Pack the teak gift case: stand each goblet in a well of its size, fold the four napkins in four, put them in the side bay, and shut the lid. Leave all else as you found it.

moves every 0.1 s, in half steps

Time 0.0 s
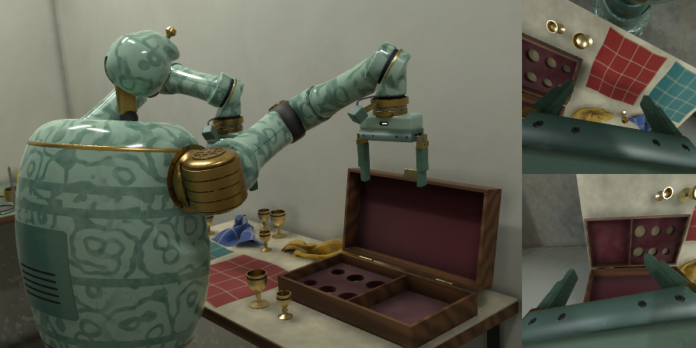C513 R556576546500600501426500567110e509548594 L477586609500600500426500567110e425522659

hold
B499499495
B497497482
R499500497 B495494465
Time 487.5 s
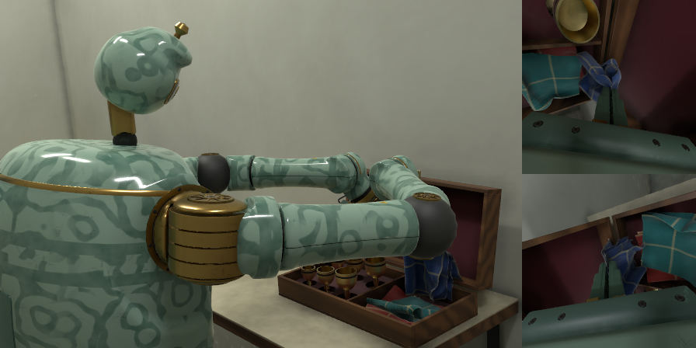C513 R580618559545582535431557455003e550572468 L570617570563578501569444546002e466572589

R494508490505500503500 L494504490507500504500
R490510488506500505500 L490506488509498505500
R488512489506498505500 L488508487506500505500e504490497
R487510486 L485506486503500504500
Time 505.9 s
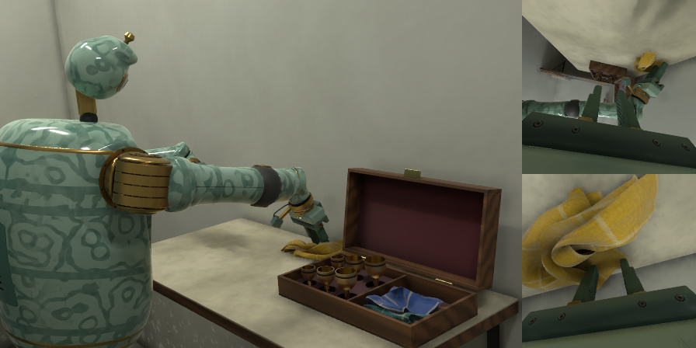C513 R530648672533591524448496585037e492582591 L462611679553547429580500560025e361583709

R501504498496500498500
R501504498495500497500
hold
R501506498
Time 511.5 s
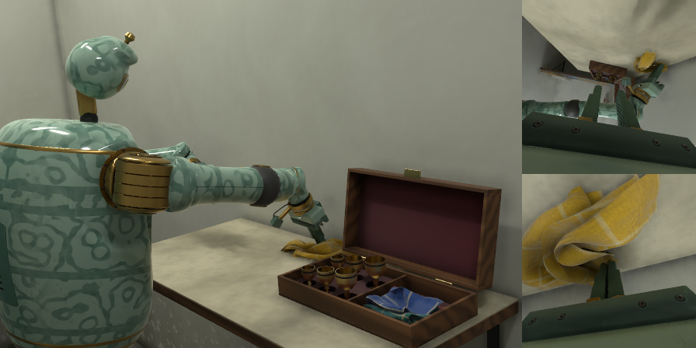C513 R531648671534591523448498585002e492582591 L462611679553547429580500560025e361583709

R496480495
R494472495
R492470494
R492470494
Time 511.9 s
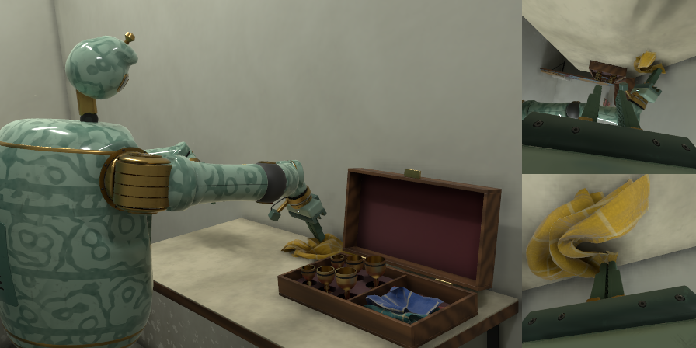C513 R529642671534591523448498585002e495579589 L462611679553547429580500560025e361583709

R492468494
R490460493500496500500
R488454489500492500500
R485450486501486498500
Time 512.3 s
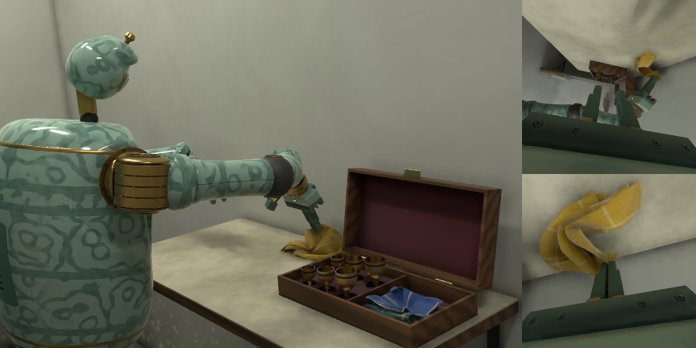C513 R527633669533591525444498583002e499576585 L462611679553547429580500560025e361583709

R483448485501484498500
R483446485501482498500
R483444485500482500500e523468469
R481444484502482501500e522468471
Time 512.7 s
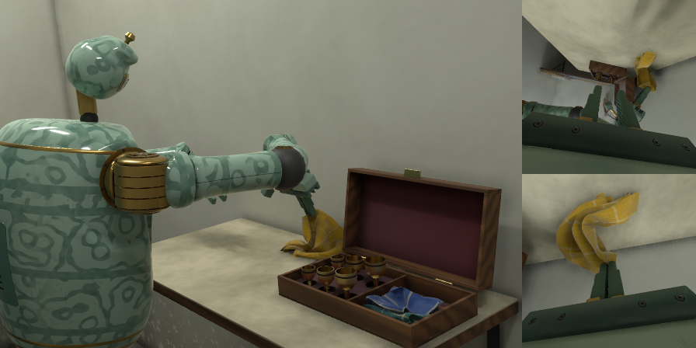C513 R524622666531590530434498575002e505570578 L462611679553547429580500560025e361583709

R481446484503482499500e519472472
R481446484501482498500
R481446484501482498500
R480446483501478498500
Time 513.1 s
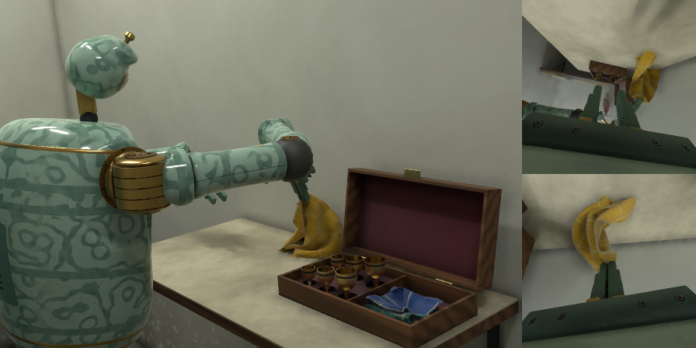C513 R520612663528589535425498567002e509564571 L462611679553547429580500560025e361583709

R480448483501472498500
R480448483503470499500
R480450483504468497500
R478452482502468496500
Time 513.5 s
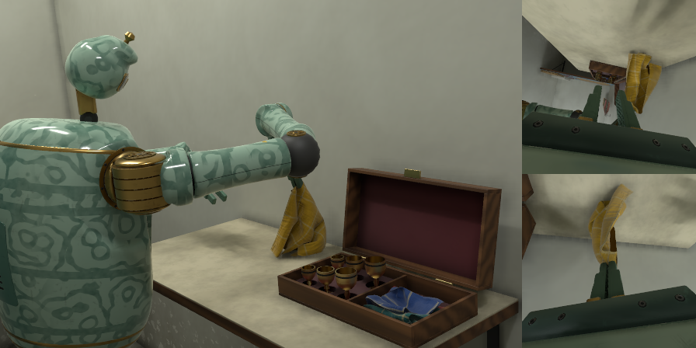C513 R515600659521588543411498546002e512561565 L462611679553547429580500560025e361583709

R478450482502468496500
R478450482501468498500
R479452480503468499500
R478450482504468497500
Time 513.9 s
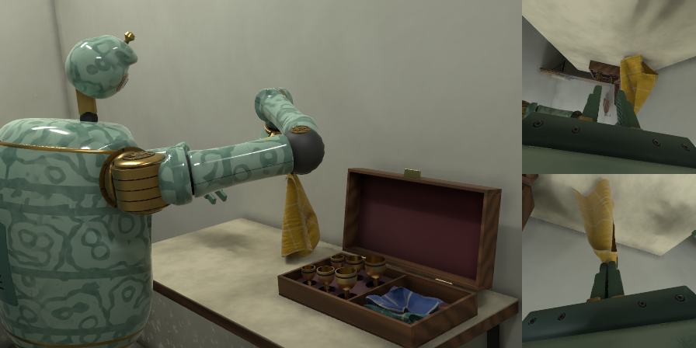C513 R511589655511586549403499524002e514558559 L462611679553547429580500560025e361583709

R478450482502468496500
R477454479501468498500
R477456479503468499500
R478460482504468497500
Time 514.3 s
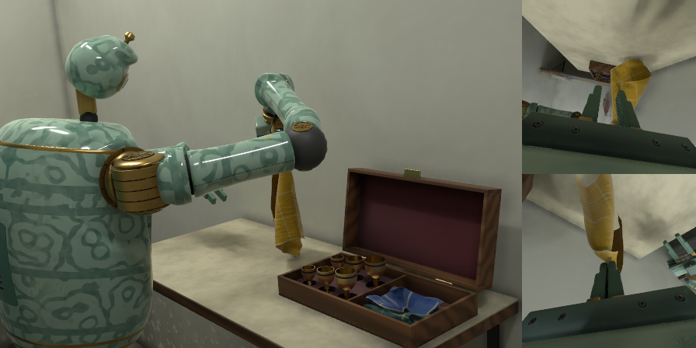C513 R506579651501585553400501501002e515556555 L462611679553547429580500560025e361583709

R480464483502468496500
R477466484502468496500
R478466482502468496500
R479468480501468498500
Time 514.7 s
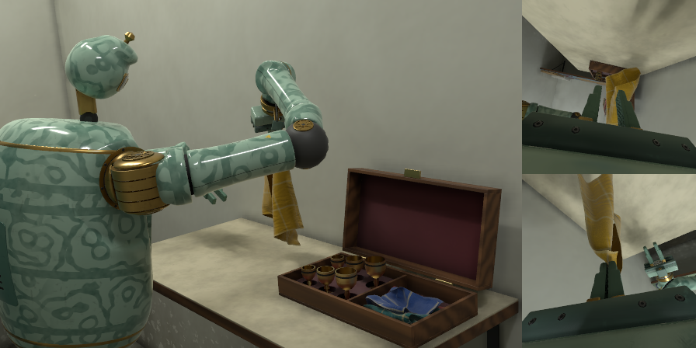C513 R502573648492584553402504480002e515554552 L462611679553547429580500560025e361583709

R479466480503468499500
R478468482504468497500
R478468482502470496500
R480470483501472498500
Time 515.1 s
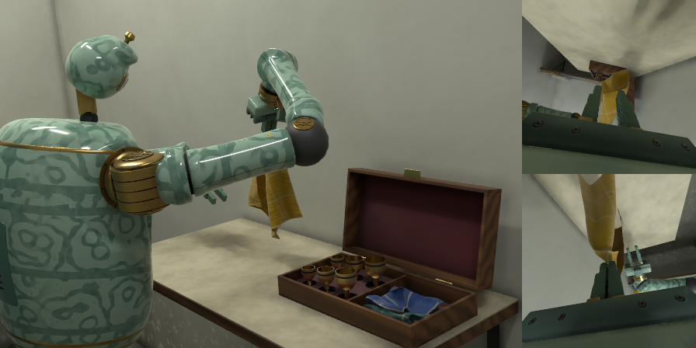C513 R497565643480583552411507456002e515553551 L462611679553547429580500560025e361583709

R483474485501476498500
R488482489501482498500
R492488494501488498500
hold
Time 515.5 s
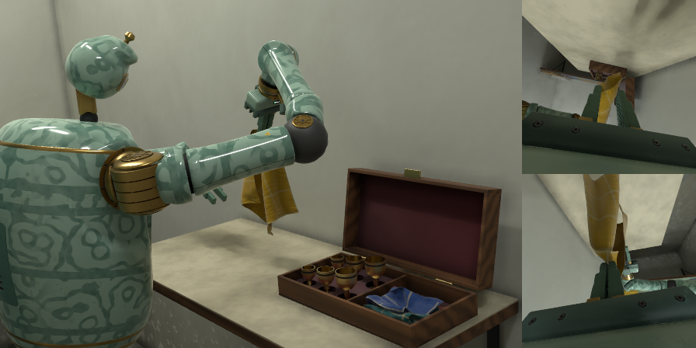C513 R495561641475583550417508445002e515551551 L462611679553547429580500560025e361583709

hold
hold
R498498499
hold
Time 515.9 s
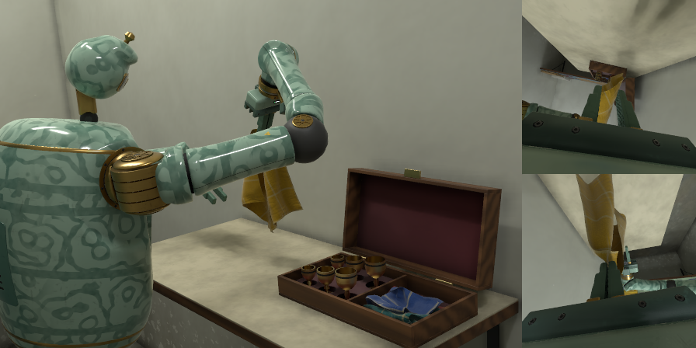C513 R495561641475583550417508445002e515551551 L462611679553547429580500560025e361583709

hold
hold
hold
hold
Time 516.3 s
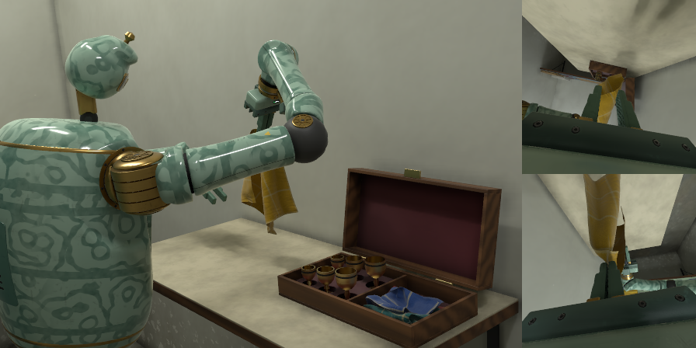C513 R495561641475583550417508445002e515551551 L462611679553547429580500560025e361583709

hold
hold
hold
hold
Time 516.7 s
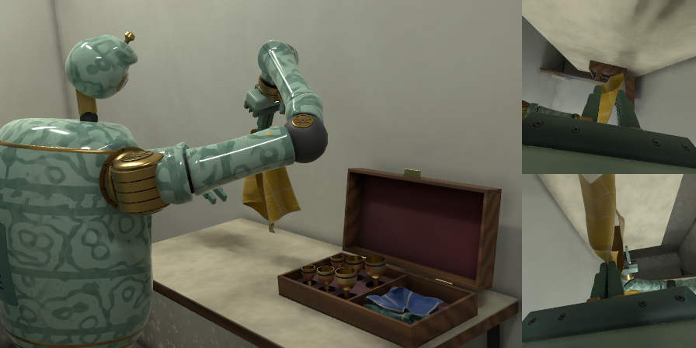C513 R495561641475583550417508445002e515551551 L462611679553547429580500560025e361583709

hold
hold
hold
hold
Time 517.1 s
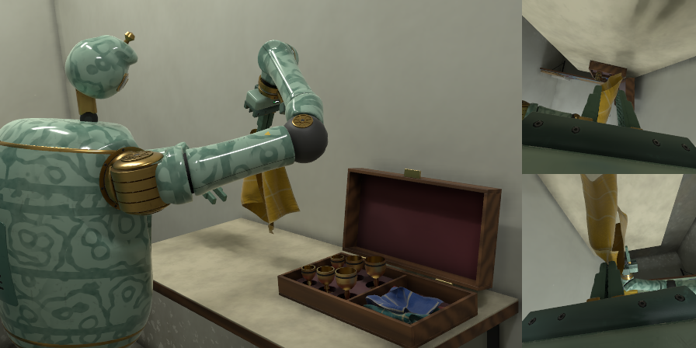C513 R495561641475583550417508445002e515551551 L462611679553547429580500560025e361583709

hold
hold
hold
hold
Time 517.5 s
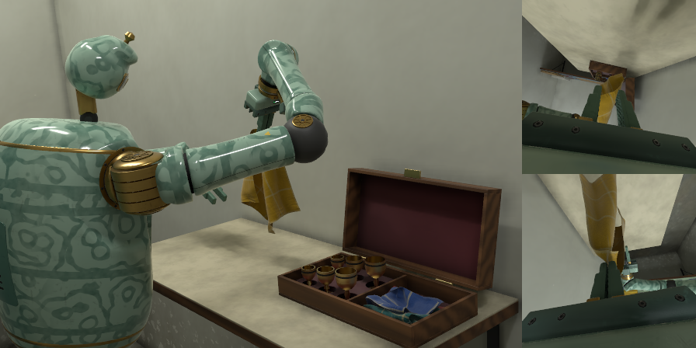C513 R495561641475583550417508445002e515551551 L462611679553547429580500560025e361583709

hold
hold
hold
hold
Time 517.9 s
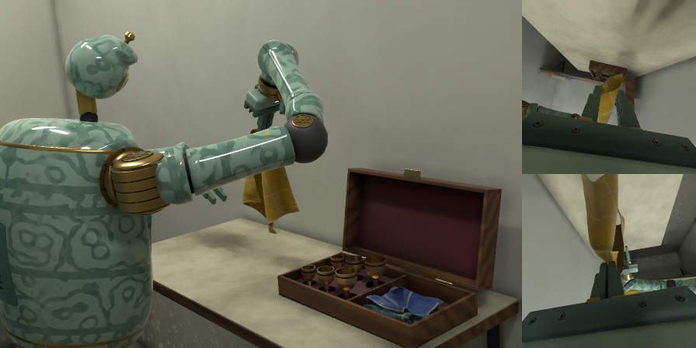C513 R495561641475583550417508445002e515551551 L462611679553547429580500560025e361583709

hold
hold
hold
hold
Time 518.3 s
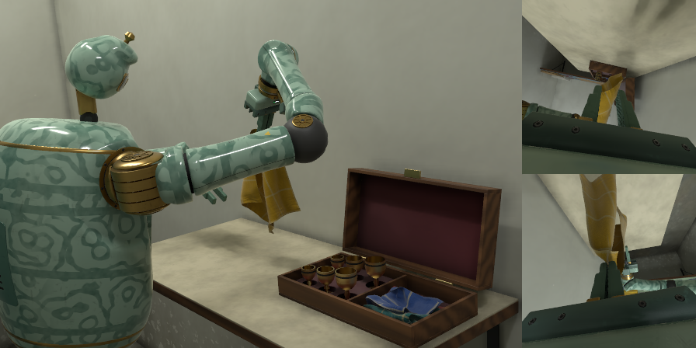C513 R495561641475583550417508445002e515551551 L462611679553547429580500560025e361583709

hold
hold
hold
hold
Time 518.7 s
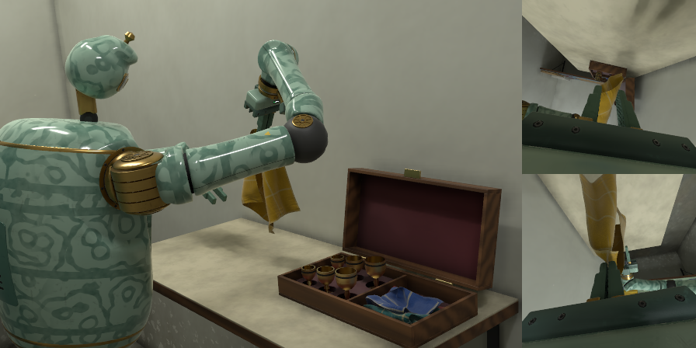C513 R495561641475583550417508445002e515551551 L462611679553547429580500560025e361583709

hold
hold
hold
hold
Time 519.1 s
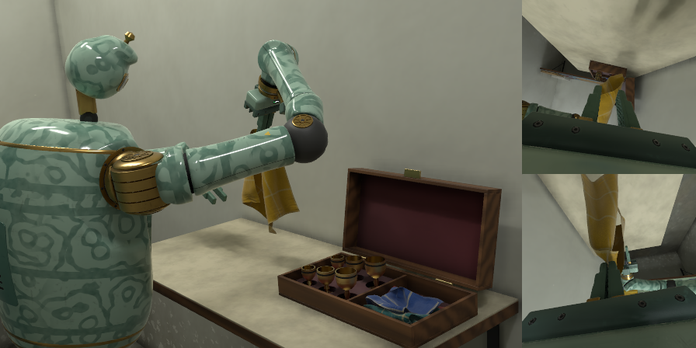C513 R495561641475583550417508445002e515551551 L462611679553547429580500560025e361583709

hold
hold
hold
hold
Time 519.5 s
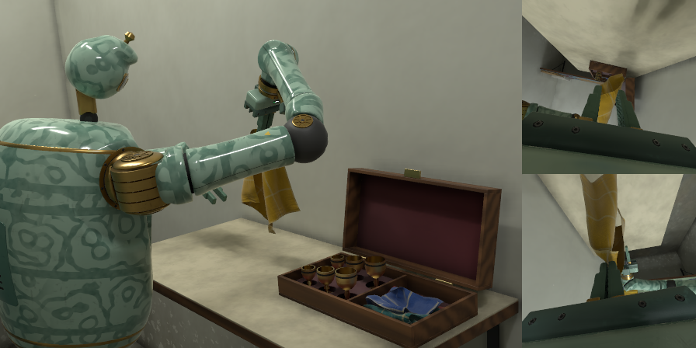C513 R495561641475583550417508445002e515551551 L462611679553547429580500560025e361583709

hold
hold
hold
hold
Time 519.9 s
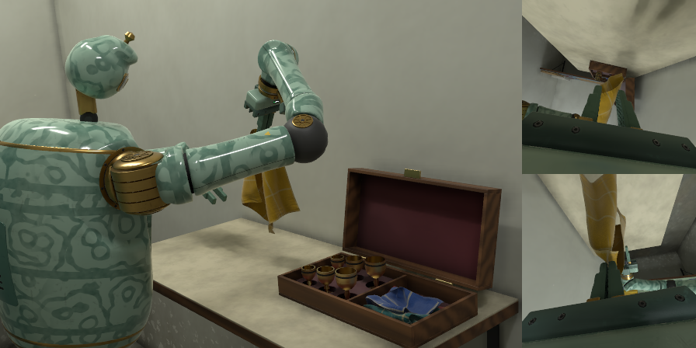C513 R495561641475583550417508445002e515551551 L462611679553547429580500560025e361583709

hold
hold
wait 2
R498500499500496500500
R498500499499494497500
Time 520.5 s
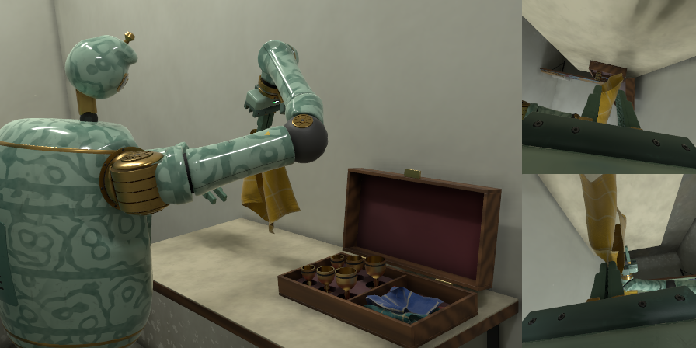C513 R495561641475583550417508445002e515551552 L462611679553547429580500560025e361583709

R496498498498488495500
R492498498497482492500
R489498499497478492500
R491500500496476491500
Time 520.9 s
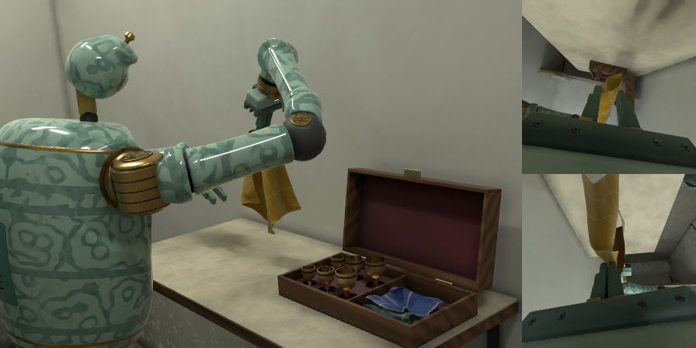C513 R494561641473585546425511435002e514551554 L462611679553547429580500560025e361583709

R492500498496476491500
R492500498497476489500
R490498497497474489500
R490498497497474489500
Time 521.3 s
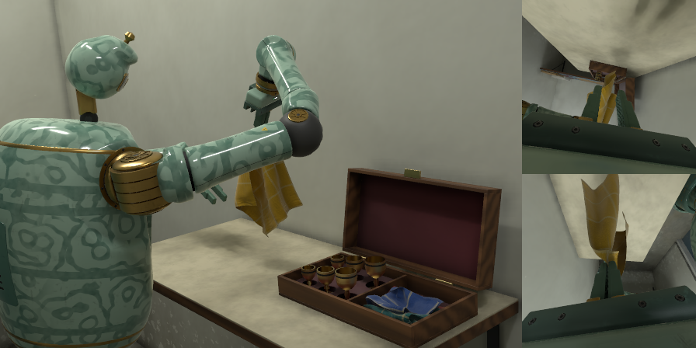C513 R492561641472588538439514422002e513549558 L462611679553547429580500560025e361583709

R492498498495474488500
R492498498495474488500
R492498498497476489500
R492500498497476489500
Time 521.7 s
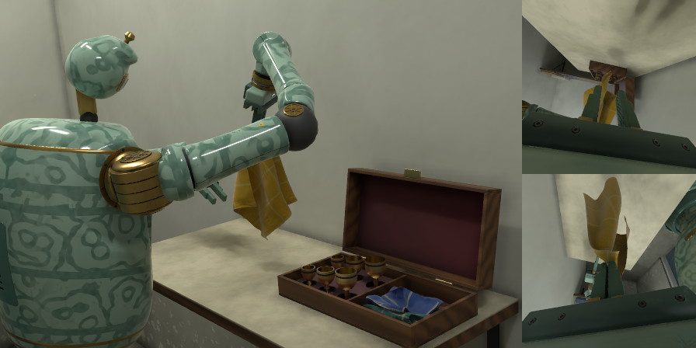C513 R490561641472591531456516412002e511547562 L462611679553547429580500560025e361583709

R492500498497474489500
R492498498497474489500
R492498498497474489500
R492498498497474489500
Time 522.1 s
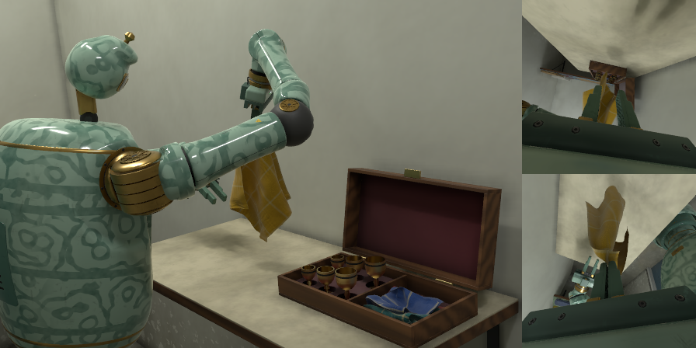C513 R489561640474594523475517405002e510545565 L462611679553547429580500560025e361583709

R492498498497476489500
R494498499497476489500
R494498499495474488500
R494498499495474488500
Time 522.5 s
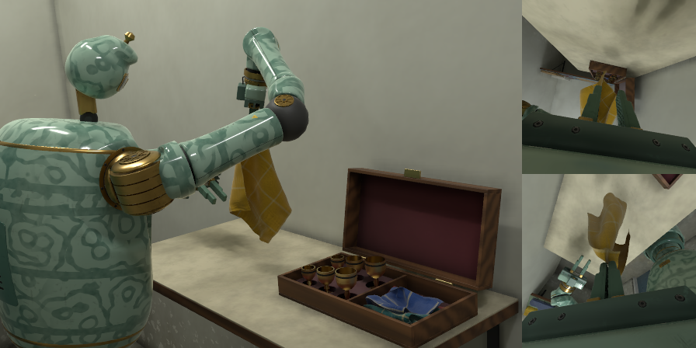C513 R488561640478596516495516401002e507542568 L462611679553547429580500560025e361583709

R492498498497474489500
R492498498496476491500
R492498498496474491500e489482508
R494498499497474489500
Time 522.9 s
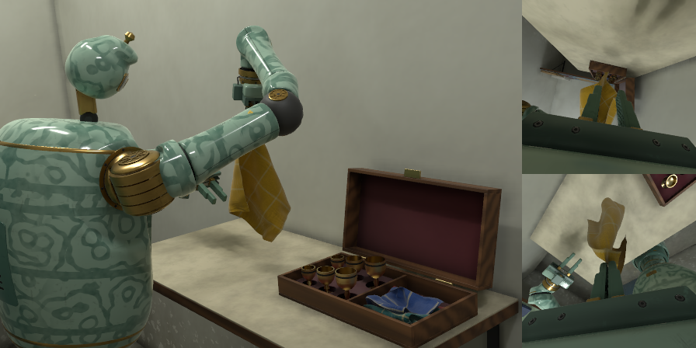C513 R486561640483598510515512402002e505540571 L462611679553547429580500560025e361583709

R494498499497476489500
R494500499497476489500e487480507 Le502500501
R494498499497474489500
R494496499497474489500
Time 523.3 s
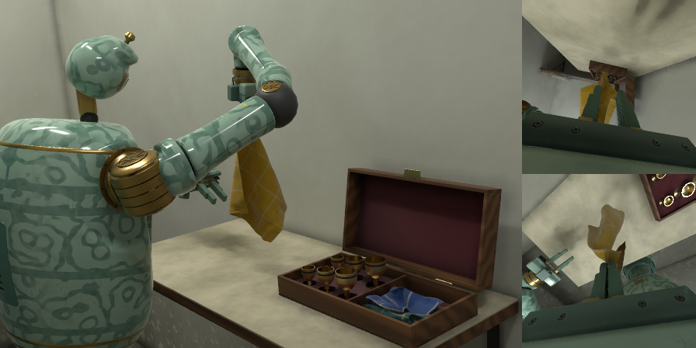C513 R485561640489599505534508406002e503536573 L462611679553547429580500560025e362583709

R494496499497474489500e487484512
R494498499495474488500e487480503
R496498500497478489500
R496498500497482492500e491484500
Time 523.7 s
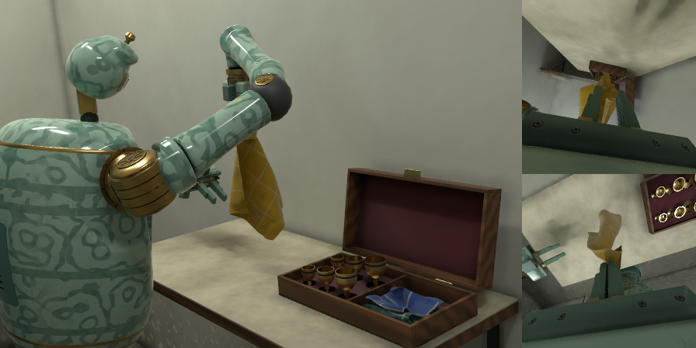C513 R484561640497600501551503414002e500532574 L462611679553547429580500560025e361582709

R496500498498486495500
R498498499499490497500
hold
hold
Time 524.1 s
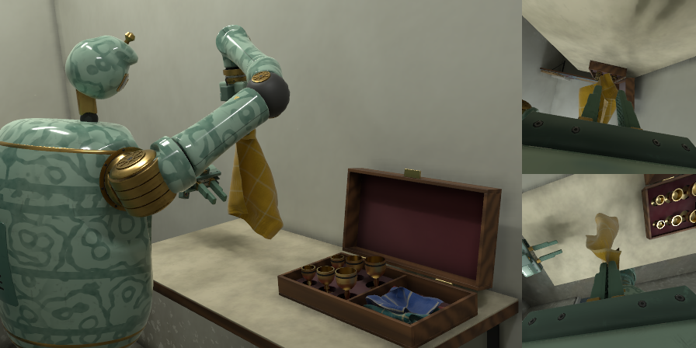C513 R484561640499600500557501418002e500531574 L462611679553547429580500560025e361582709

hold
hold
hold
hold
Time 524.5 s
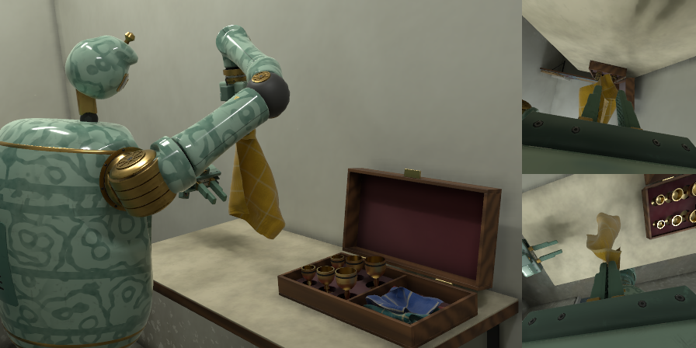C513 R484561640499600500557501418002e500531574 L462611679553547429580500560025e361582709

hold
hold
hold
hold
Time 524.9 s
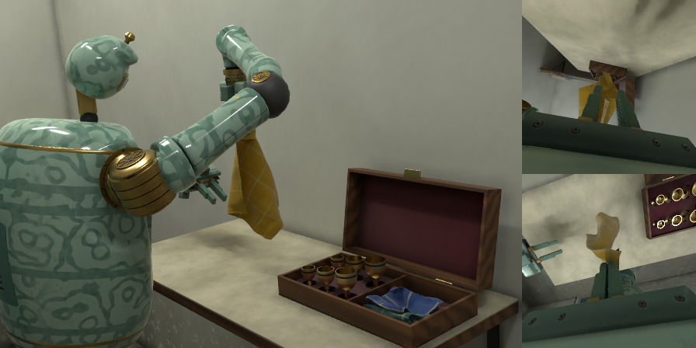C513 R484561640499600500557501418002e500531574 L462611679553547429580500560025e361582709

hold
hold
hold
hold
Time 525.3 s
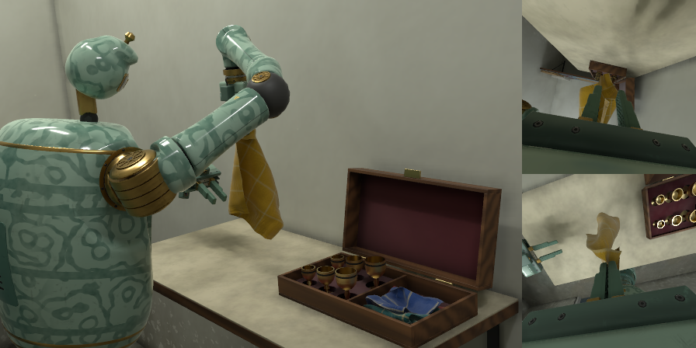C513 R484561640499600500557501418002e500531574 L462611679553547429580500560025e361582709

hold
hold
L504496497498502499500
L507492495496504498500
L514488489493506496500
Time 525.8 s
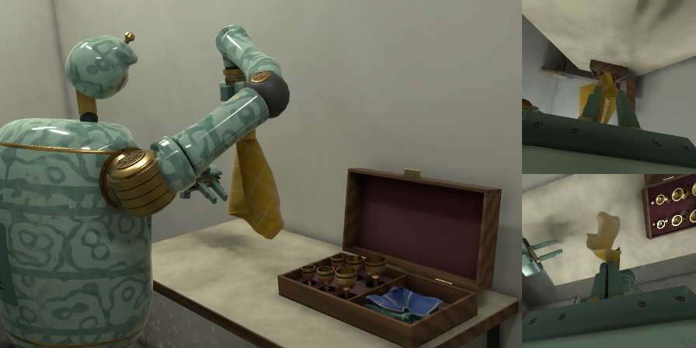C513 R484561640499600500557501418002e500531574 L463610679552546428581500559025e363583709

L521484486489508495500
L526480484486512493500e539526493
L528478481484514492500e546534490
L531478480484514492500e548534484
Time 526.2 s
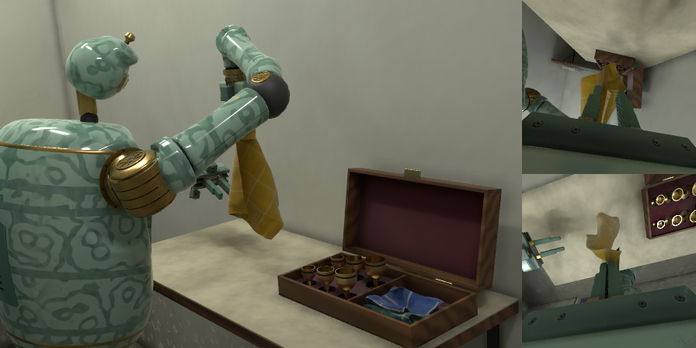C513 R484561640499600500557501418002e500531574 L468607676549537421585501553025e371588707

L531476480485514490500e549530483
L530474481485514490500e552528482
L528478481484514492500e555534476
L530480477486510493500e552534473
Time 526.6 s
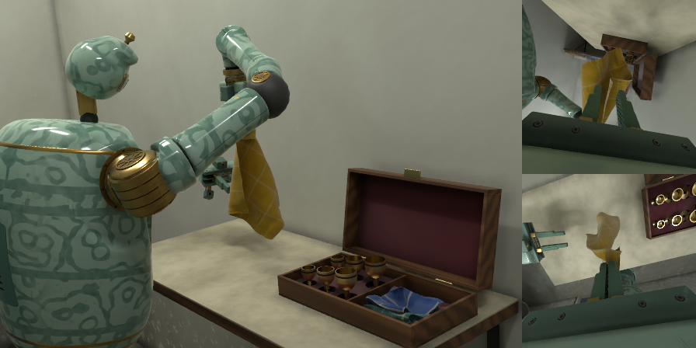C513 R484561640499600500557501418002e500531575 L475602672541523412591501542025e382594703

L526486471489508495500e543530473
L517494471495506497500e530526477
L514500473e519526480
L508502480e510522485
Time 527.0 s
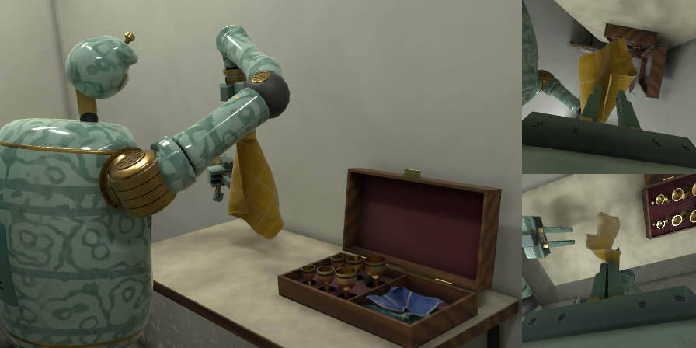C513 R484561640499600500557501418002e500531575 L479600666538518409592501538025e389600698

L505500487e505514491
L501500494
hold
hold
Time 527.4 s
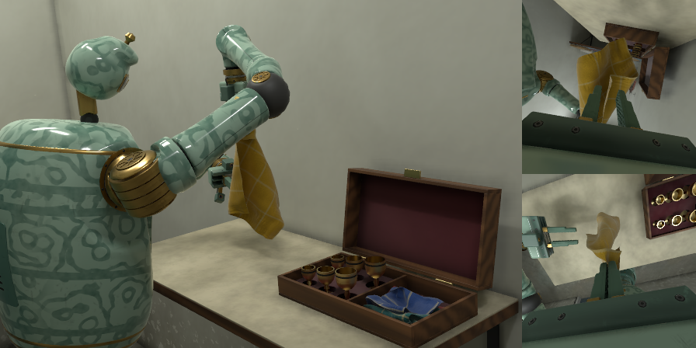C513 R484561640499600500557501418002e500531575 L480601665538518409592501538025e390602697

hold
hold
hold
L500498496
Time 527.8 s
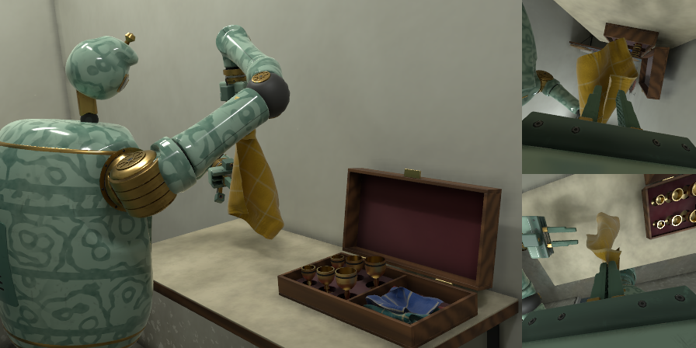C513 R484561640499600500557501418002e500531574 L480601665538518409592501538025e390602697

L501500494e505510491
L504502488e507516486
L506502485e506514488
L508502480
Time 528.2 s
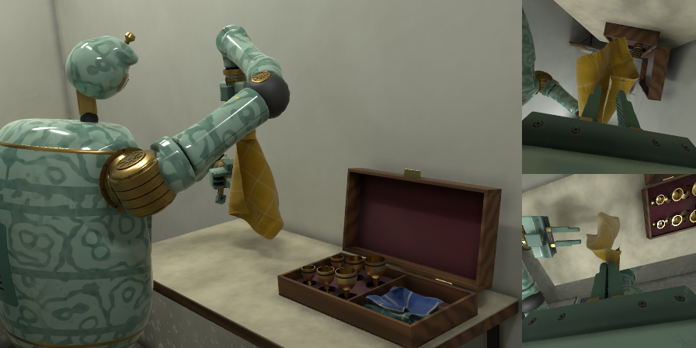C513 R484561640499600500557501418002e500531574 L481601662538518409592501539025e391604695

L508502480
L507504477
L507504477
L506504479
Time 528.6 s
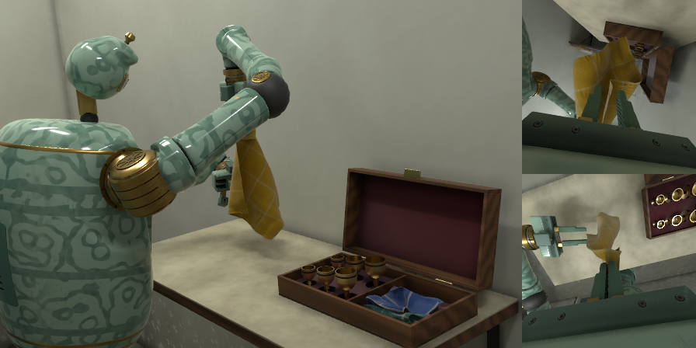C513 R484561640499600500557501418002e500531574 L483602658538518409592501538025e393606693

L506502483
L505502487
L502500492
L500500496
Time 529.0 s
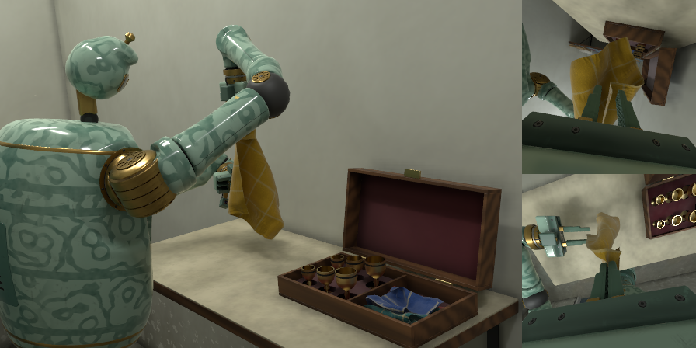C513 R484561640499600500557501418002e500531574 L484602655538518409592501538025e394607692

hold
L500498500500500500487
L500498500
hold
hold
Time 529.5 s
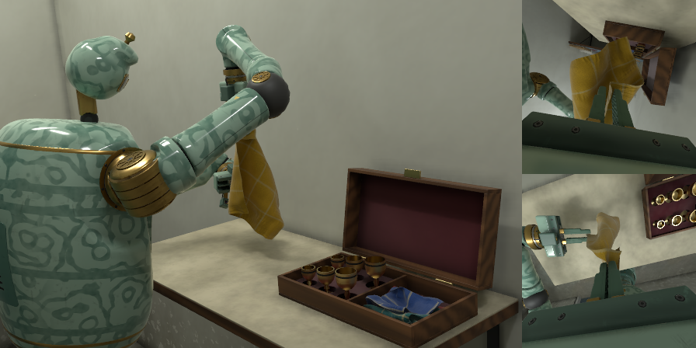C513 R484561640499600500557501418002e500531574 L484602655538518409592501538012e394607692

L498498499500500500488
hold
hold
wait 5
R502500501499498497500 L499498502503498499500
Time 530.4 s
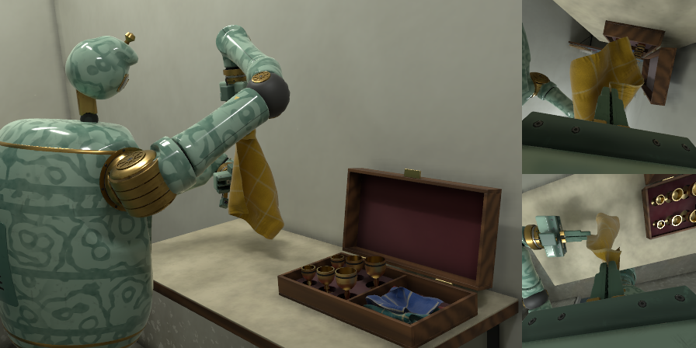C513 R484561640499600500557501418002e500531574 L484602655538518409592501538002e394607692

R506502501e498496499 L500496504506496501500
R511506501502494496500e503498495 L501494512511496505500
R517510502502492496500e505504494 L503490517514494507500
R524512506502490496500 L504488522519492507500
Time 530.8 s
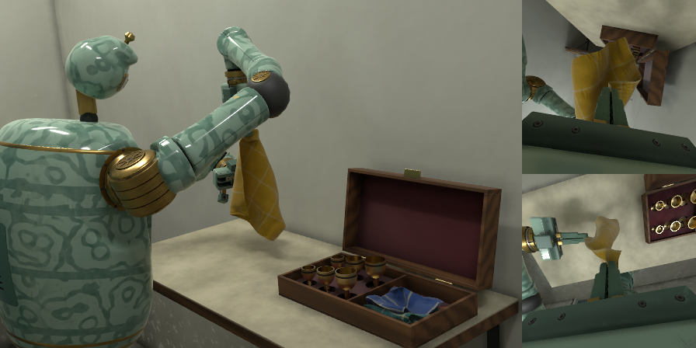C513 R486562641501600501560500420002e500531574 L484601658540525412591501542002e393604694

R528512507503490495500 L503486524523490507500
R528512507504490493500 L502486526525490508500
R526514506504488493500 L502484528524490510500
R526514506504488493500 L503484529524490510500
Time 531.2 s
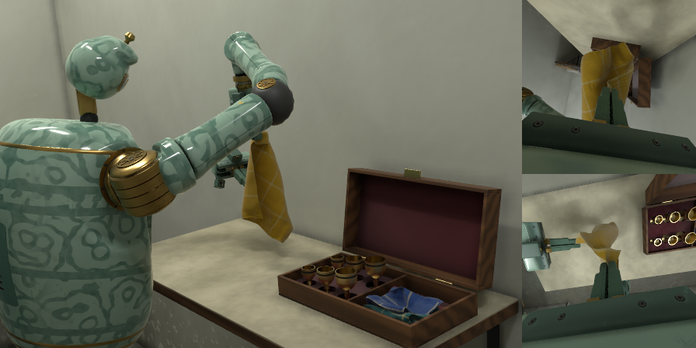C513 R492565643505600504566499425002e502535574 L485599663544542421588499548002e393597699

R528516507504488493500 L503484529524488510500
R528514507503488495500 L505486525524488510500
R526514506503488495500 L505484525524490510500
R526516506504490493500 L507484526524490510500
